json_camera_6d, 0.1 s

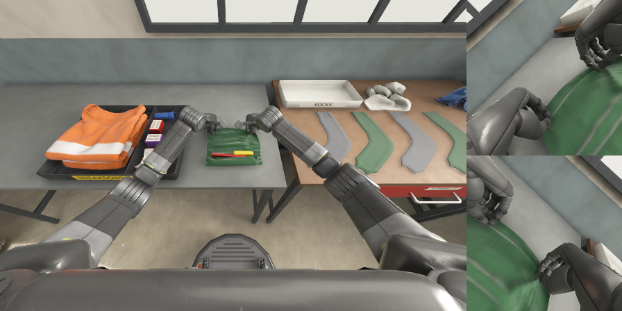R 79 -113 751, -4 50 87, -21 -85 48, 0, tips 16 45 122, 22 55 125, 4 54 124, -13 52 122, -28 54 110. L -96 -113 750, 4 50 86, -21 85 -48, 0, tips 15 -42 123, 21 -55 125, 4 -58 125, -13 -52 122, -28 -54 109. Base. Head 0 52. Camera 562, 0 -58 -82
{"right": {"position": [0.079, -0.113, 0.751], "rotation": [-0.978, 0.161, -0.133, -0.206, -0.852, 0.482], "gripper": 0.000, "thumb": [0.016, 0.045, 0.122], "index": [0.022, 0.055, 0.125], "middle": [0.004, 0.054, 0.124], "ring": [-0.013, 0.052, 0.122], "little": [-0.028, 0.054, 0.110]}, "left": {"position": [-0.096, -0.113, 0.750], "rotation": [0.978, 0.161, -0.136, -0.207, 0.850, -0.485], "gripper": 0.000, "thumb": [0.015, -0.042, 0.123], "index": [0.021, -0.055, 0.125], "middle": [0.004, -0.058, 0.125], "ring": [-0.013, -0.052, 0.122], "little": [-0.028, -0.054, 0.109]}, "base": [0.000, 0.000, 0.000], "head": [0.002, 0.908]}

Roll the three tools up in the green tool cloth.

{"right": {"position": [0.079, -0.110, 0.752], "rotation": [-0.978, 0.162, -0.133, -0.206, -0.848, 0.487], "gripper": 0.000, "thumb": [0.021, 0.079, 0.099], "index": [0.019, 0.031, 0.113], "middle": [0.004, 0.045, 0.119], "ring": [-0.013, 0.051, 0.122], "little": [-0.027, 0.052, 0.110]}, "left": {"position": [-0.096, -0.108, 0.755], "rotation": [0.978, 0.161, -0.135, -0.207, 0.845, -0.494], "gripper": 0.005, "thumb": [0.015, -0.036, 0.124], "index": [0.022, -0.055, 0.125], "middle": [0.004, -0.059, 0.125], "ring": [-0.013, -0.052, 0.122], "little": [-0.028, -0.054, 0.109]}, "base": [0.000, 0.000, 0.000], "head": [0.001, 0.908]}
